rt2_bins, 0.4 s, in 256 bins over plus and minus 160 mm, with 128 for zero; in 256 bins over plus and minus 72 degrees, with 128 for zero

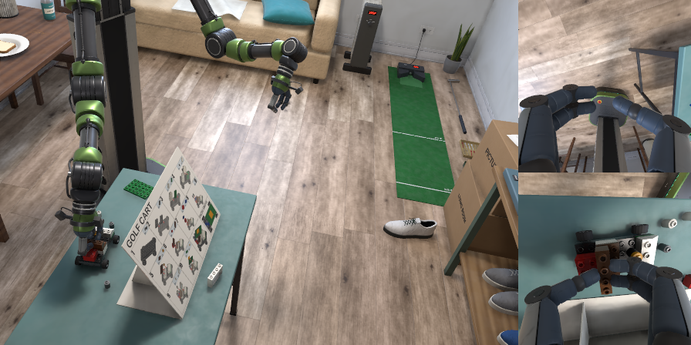R 540 -657 70, -5 10 -99, -48 87 11, 9, tips 0 -13 128, 12 13 130, -12 13 130. L 655 151 207, 0 0 -100, 5 -100 0, 20, tips 0 19 129, 12 -18 131, -12 -18 131. Base. Camera 1359 -1168 1142, -38 67 -64, 82 56 10

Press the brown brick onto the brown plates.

0 127 128 127 128 128 128 255 128 128 128 128 128 128 128 128 128 128 128 128 128 128 128 213 128 128 128 128 128 128 128 128 128 128 128 128
